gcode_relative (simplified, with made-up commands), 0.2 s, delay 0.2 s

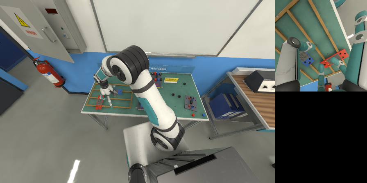R 512 290 117, 0 -1 -100, 26 97 -1, 61, tips 0 -39 140, 112 -37 129, 22 31 140, -22 31 140, -112 -36 130. Base. Camera 12 169 828, 56 -16 -82, -27 -96 0

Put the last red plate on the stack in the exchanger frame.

G91 G1 X11.4 Y42.2 Z-12.9 A0.2 B0.0 C0.6 S60.4
